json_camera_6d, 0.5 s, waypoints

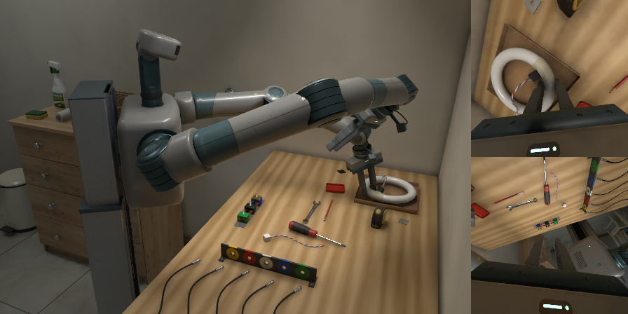R 309 -34 1288, -61 60 52, -65 -1 -76, 29. L 526 134 1610, 28 85 44, -92 38 -14, 29. Base. Camera 1553, -1 -92 -40
{"right": {"position": [0.309, -0.034, 1.288], "rotation": [0.448, 0.802, -0.395, -0.650, -0.012, -0.760], "gripper": 0.029}, "left": {"position": [0.526, 0.134, 1.610], "rotation": [0.287, 0.363, -0.887, -0.916, 0.376, -0.142], "gripper": 0.029}, "base": [0.000, 0.000, 0.000]}

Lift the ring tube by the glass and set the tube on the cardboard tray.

{"right": {"position": [0.308, -0.034, 1.288], "rotation": [0.441, 0.810, -0.388, -0.644, -0.016, -0.765], "gripper": 0.030}, "left": {"position": [0.526, 0.142, 1.613], "rotation": [0.287, 0.362, -0.887, -0.914, 0.380, -0.141], "gripper": 0.000}, "base": [0.000, 0.000, -0.001]}
